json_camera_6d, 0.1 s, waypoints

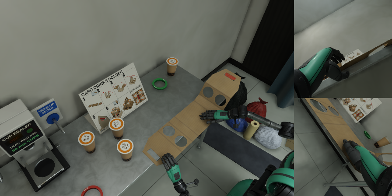R 459 177 1507, -10 60 79, -93 -33 14, 31, tips 55 104 74, 27 143 97, 4 155 100, -18 145 98, -40 123 85. L 122 355 1311, -46 -53 71, 9 77 63, 42, tips 15 -18 124, 21 -75 125, 4 -75 125, -12 -76 122, -27 -78 109. Base. Camera 1233, 1 -65 -76
{"right": {"position": [0.459, 0.177, 1.507], "rotation": [-0.348, 0.727, -0.592, -0.932, -0.334, 0.138], "gripper": 0.031, "thumb": [0.055, 0.104, 0.074], "index": [0.027, 0.143, 0.097], "middle": [0.004, 0.155, 0.100], "ring": [-0.018, 0.145, 0.098], "little": [-0.040, 0.123, 0.085]}, "left": {"position": [0.122, 0.355, 1.311], "rotation": [0.883, -0.352, 0.309, 0.086, 0.770, 0.632], "gripper": 0.042, "thumb": [0.015, -0.018, 0.124], "index": [0.021, -0.075, 0.125], "middle": [0.004, -0.075, 0.125], "ring": [-0.012, -0.076, 0.122], "little": [-0.027, -0.078, 0.109]}, "base": [0.000, 0.000, 0.000]}

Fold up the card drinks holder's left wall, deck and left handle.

{"right": {"position": [0.460, 0.181, 1.511], "rotation": [-0.346, 0.725, -0.596, -0.936, -0.310, 0.166], "gripper": 0.016, "thumb": [0.055, 0.104, 0.074], "index": [0.028, 0.143, 0.097], "middle": [0.005, 0.145, 0.111], "ring": [-0.017, 0.145, 0.097], "little": [-0.040, 0.123, 0.086]}, "left": {"position": [0.117, 0.352, 1.315], "rotation": [0.879, -0.359, 0.313, 0.089, 0.770, 0.632], "gripper": 0.042, "thumb": [0.015, -0.018, 0.124], "index": [0.021, -0.075, 0.125], "middle": [0.004, -0.075, 0.125], "ring": [-0.012, -0.076, 0.122], "little": [-0.027, -0.078, 0.109]}, "base": [0.000, 0.000, 0.000]}
